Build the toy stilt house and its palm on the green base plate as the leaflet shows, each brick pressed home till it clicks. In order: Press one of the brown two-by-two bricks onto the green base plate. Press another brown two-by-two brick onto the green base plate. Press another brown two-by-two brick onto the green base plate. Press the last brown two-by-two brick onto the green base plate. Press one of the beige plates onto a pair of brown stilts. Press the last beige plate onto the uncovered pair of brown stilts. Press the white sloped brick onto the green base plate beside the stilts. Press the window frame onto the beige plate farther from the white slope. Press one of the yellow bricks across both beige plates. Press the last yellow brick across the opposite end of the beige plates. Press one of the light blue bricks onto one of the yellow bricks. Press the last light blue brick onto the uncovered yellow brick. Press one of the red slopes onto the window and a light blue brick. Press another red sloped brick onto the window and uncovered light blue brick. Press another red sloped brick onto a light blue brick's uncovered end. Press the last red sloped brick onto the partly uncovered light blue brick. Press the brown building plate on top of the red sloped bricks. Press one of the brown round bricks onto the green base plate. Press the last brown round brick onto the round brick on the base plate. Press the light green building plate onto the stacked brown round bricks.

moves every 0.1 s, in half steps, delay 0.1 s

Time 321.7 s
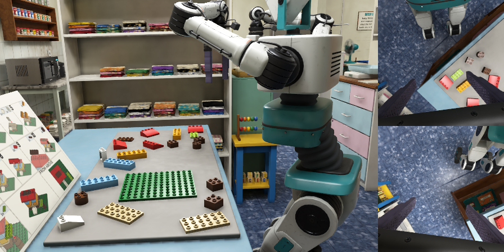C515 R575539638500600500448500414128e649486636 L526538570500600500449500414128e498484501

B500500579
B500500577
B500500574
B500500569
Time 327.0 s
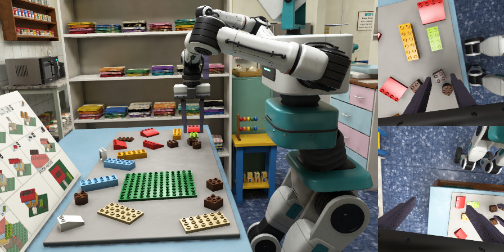C515 R515539608500600500500500400128e579487644 L501582536500600500600499505048e514497464

L494520497500452500500
L500528500500472500500
L501532499
L500530500
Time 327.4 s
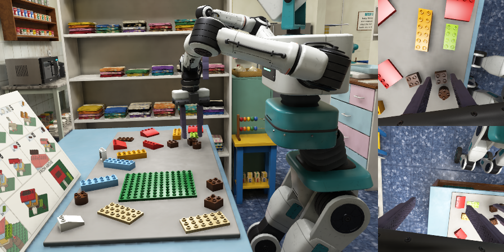C515 R515539608500600500500500400128e579487644 L500587536501600500594499533048e514498465

L500522500
L501512501
hold
hold
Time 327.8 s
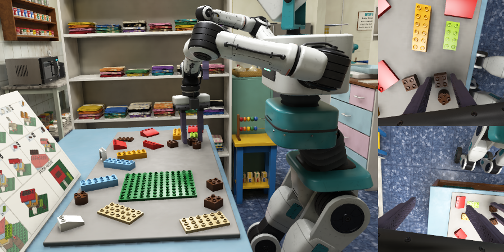C515 R515539608500600500500500400128e579487644 L500591536500600500594499533048e513500465

L500500500500500500460
L499500499500500500460
L499500499500500500460
L500500500
L501500501500500500462
hold
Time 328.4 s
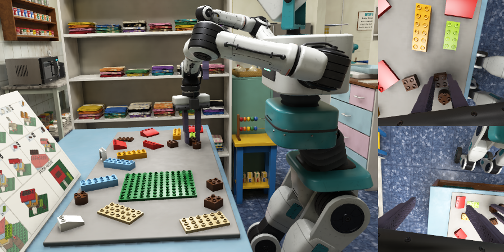C515 R515539608500600500500500400128e579487644 L500591536500600500594499533031e513500465

L500494500
L499474496
L493454487500498500500
L479454456500482500500
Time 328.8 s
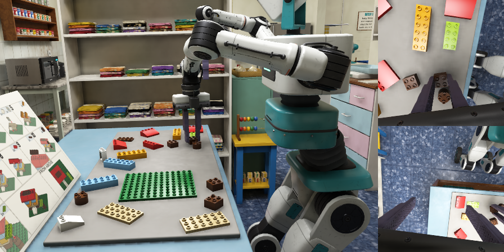C515 R515539608500600500500500400128e579487644 L500588536500600500594500533031e514499465

L463464424500466500500e504468436
L458478407499458499500
L455488404499454499500
L453496402499452499500
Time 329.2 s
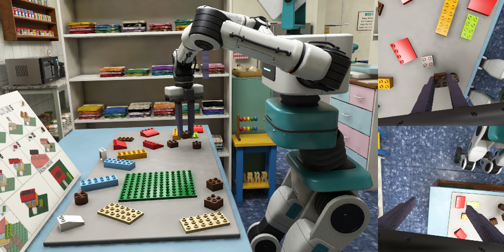C515 R515539608500600500500500400128e579487644 L495581524500600501587500549031e515493452

L454502400497452500500
L454504400499452501500
L452502401500452500500
L452502401499452499500e518498445
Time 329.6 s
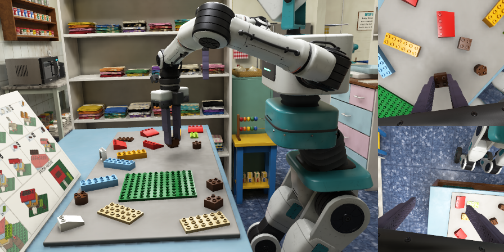C515 R515539608500600500500500400128e579487644 L483580500500600500561500579031e517492436

L453504402497452500500
L453504402499452501500
L454504400499452501500
L454508400499452501500
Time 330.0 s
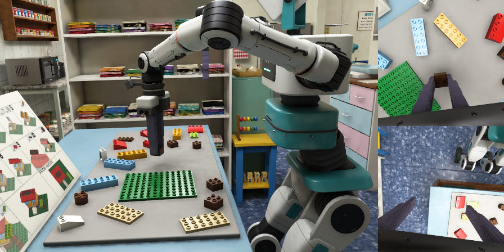C515 R515539608500600500500500400128e579487644 L473581478500600500528499596031e521493424

L456514408499454501500
L465520425499464499500
L473520448500476500500
L487514473499488501500
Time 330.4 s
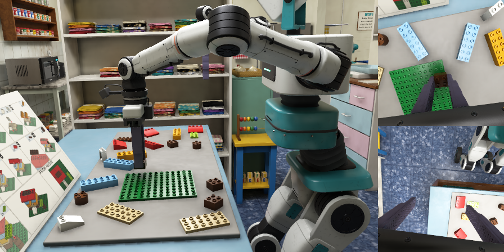C515 R515539608500600500500500400128e579487644 L464584459501600501495500600031e523496417

L497504492499496501500
hold
L499498501
L499502501
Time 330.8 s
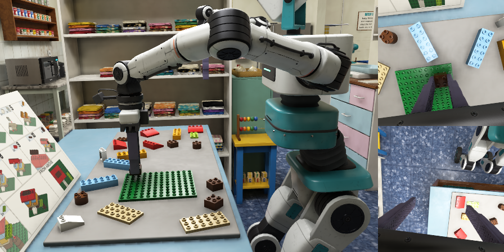C515 R515539608500600500500500400128e579487644 L462585455500600500490500599031e523497416

L497512503
L494522503
L499516501
L506506500
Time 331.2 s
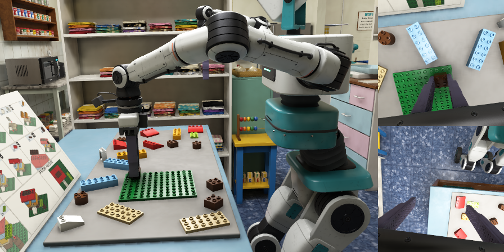C515 R515539608500600500500500400128e579487644 L461588455500600500490500599031e522499417

L503502500
L494500500
L496500501
L504500504
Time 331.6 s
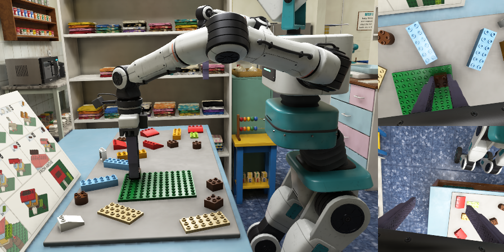C515 R515539608500600500500500400128e579487644 L461588455500600500490500599031e522499417

L504504504
L499508499
L497516497e496504504
L499524499e496504504
